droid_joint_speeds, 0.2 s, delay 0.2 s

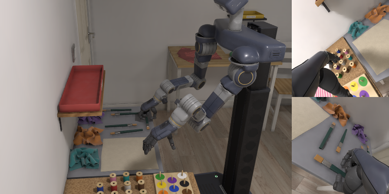R joints 89 24 -118 109 -4 -69 44, 424 -172 16, 0 0 -100, 99 -13 0, 14, tips 17 26 106, 17 68 108, 6 44 74, -10 40 66, -22 39 60. L joints -9 37 48 106 -1 -105 -46, 480 334 182, 0 0 -100, -99 11 0, 96, tips 15 12 123, 21 -106 124, 4 -106 125, -13 -107 122, -28 -104 102. Torso joints 580. Base. Camera 751 1352 942, -18 -88 -44, -98 20 0

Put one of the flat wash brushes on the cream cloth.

[0.02, 0.02, -0.06, -0.06, -0.02, 0.08, 0.05, 0.85, 0.000, 0.000, 0.000, 0.000, 0.000, 0.000, 0.000, 0.000, 0.000, 0.000, 0.000, 0.000, 0.000, 0.000, 0.000, 0.00, 0.00, 0.00, 0.00, 0.00, 0.00, 0.00, 0.00, 0.000, 0.000, 0.000, 0.000, 0.000, 0.000, 0.000, 0.000, 0.000, 0.000, 0.000, 0.000, 0.000, 0.000, 0.000, 0.000, 0.000, 0.000, 0.00]
